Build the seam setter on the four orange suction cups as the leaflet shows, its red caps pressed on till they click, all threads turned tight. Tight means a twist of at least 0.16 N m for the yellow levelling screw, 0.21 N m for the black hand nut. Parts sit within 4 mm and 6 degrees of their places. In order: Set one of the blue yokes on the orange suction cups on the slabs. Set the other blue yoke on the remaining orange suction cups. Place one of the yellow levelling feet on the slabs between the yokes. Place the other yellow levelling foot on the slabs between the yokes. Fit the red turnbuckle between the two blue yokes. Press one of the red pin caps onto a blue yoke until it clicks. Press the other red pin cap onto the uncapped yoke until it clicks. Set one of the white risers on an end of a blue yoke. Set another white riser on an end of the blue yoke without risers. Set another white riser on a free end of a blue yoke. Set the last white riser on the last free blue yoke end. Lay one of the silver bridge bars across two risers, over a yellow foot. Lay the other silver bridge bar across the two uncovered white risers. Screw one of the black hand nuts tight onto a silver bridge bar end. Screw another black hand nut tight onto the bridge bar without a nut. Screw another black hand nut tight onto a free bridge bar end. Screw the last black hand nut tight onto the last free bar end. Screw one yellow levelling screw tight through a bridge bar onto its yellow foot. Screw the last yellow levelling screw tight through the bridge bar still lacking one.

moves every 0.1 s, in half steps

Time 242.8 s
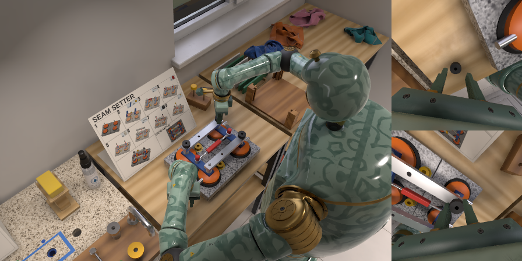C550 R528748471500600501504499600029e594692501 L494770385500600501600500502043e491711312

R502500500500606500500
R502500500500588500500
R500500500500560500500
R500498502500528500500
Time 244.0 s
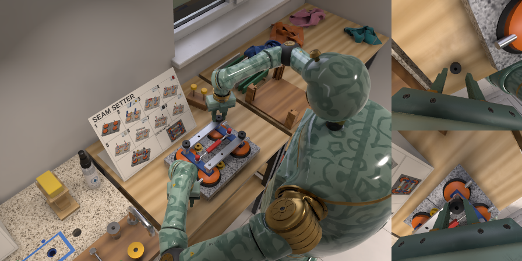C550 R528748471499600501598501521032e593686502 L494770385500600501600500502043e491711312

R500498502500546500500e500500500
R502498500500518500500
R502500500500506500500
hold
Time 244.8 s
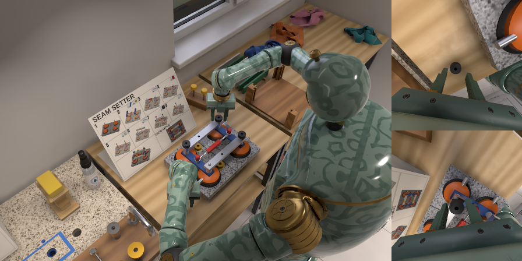C550 R528748472499600501600501500041e593686502 L494770385500600501600500502043e491711312

hold
hold
R500498500
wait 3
R500476500 L498514500
R498454504500494500500 L496528500
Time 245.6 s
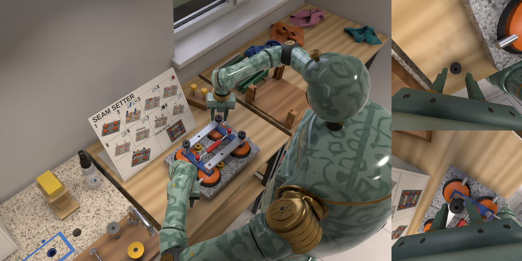C550 R528746472499600501600501500041e593685503 L493772386500600501600500502043e491712312

R491458533500470500500 L496538500
R484476564500446500500 L498540500
R479492580500434500500 L500532500
R479498580500430500500 L500518500500500502481
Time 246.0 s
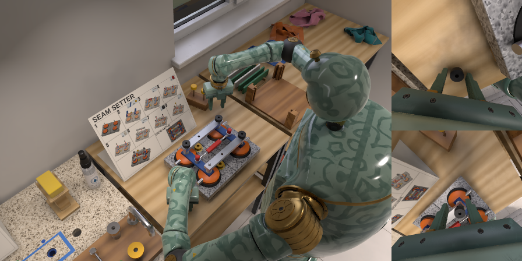C550 R525740483500600500594500533041e594684503 L493780386500600501600500502043e494716313

R479500580502430500500
R480502582502430502500 L502500498
R480502582500428502500
R480500582502430500500
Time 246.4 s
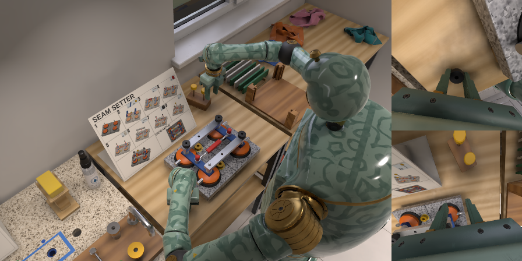C550 R520740501500600500564500577041e593686502 L493780385499600501600501502029e494716313

R478500582502430500500 L500500500
R477502580502430502500
R477514580502432502500
R481528572502438502500
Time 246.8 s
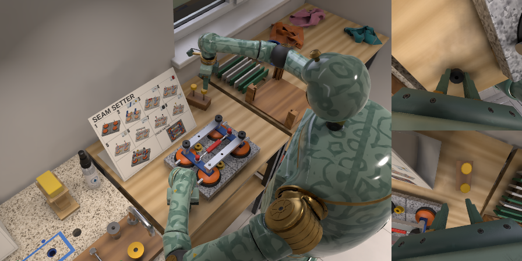C550 R515742519500600500517500598041e585688499 L493780386499600501600501502029e494716313

R488538545504460502500
R496538520504482502500
R499524506
hold
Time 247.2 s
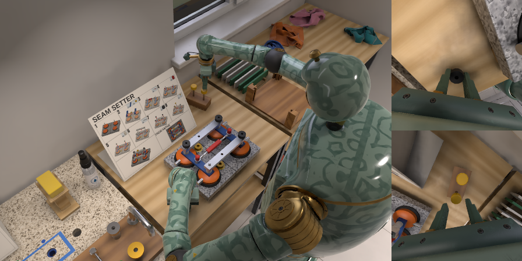C550 R514749525500600500498500600041e581691496 L493780386499600501600501502029e494716313

hold
hold
L502478502500498500500
L505456506500496500500
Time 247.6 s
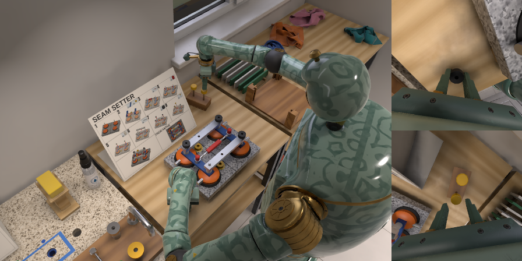C550 R514749525499600501498499600041e581691496 L493780386500600501600500502029e494716313

L516438519500486500500
L527428532500476500500
L534430541500470498500
L536436545500468498500
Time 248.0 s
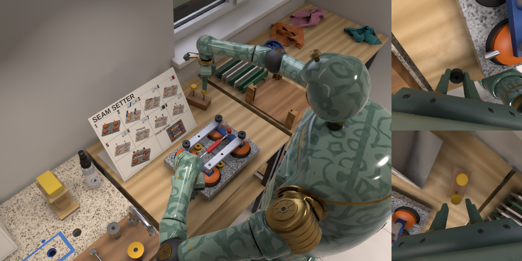C550 R514749525499600501498499600041e581691496 L498764392499600501598500519029e489709319

L536438547500466500500
L538438547498466500500
L538438547500466498500
L536438545500466498500e489458559
